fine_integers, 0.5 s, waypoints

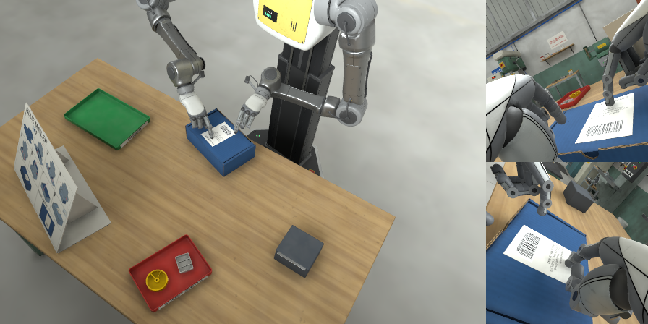R 464 -82 877, 4 11 -99, 33 94 11, 0, tips 27 85 101, 31 118 131, 6 44 71, -11 40 63. L 371 36 888, 57 1 -82, -78 -31 -55, 43, tips 12 -10 131, 16 -92 132, 7 -48 80, -11 -43 71. Base. Camera 1148 687 2052, -46 -37 -81, -66 75 4
46427,-8207,87741,5279,30693,1728,0,2728,8543,10134,3122,11832,13108,567,4408,7094,-1069,4040,6340,37119,3566,88802,-21844,15796,-6833,4316,1226,-1036,13107,1577,-9187,13212,693,-4757,7963,-1063,-4344,7120,0,0,0

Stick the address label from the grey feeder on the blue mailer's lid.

45564,-8222,88730,5359,30754,1644,0,2763,8583,10077,3083,11777,13134,543,4355,7090,-1067,4048,6380,37135,3561,88072,-21490,15634,-7479,4249,1199,-1096,13083,1663,-9187,13211,691,-4758,7973,-1066,-4316,7048,9,-27,2
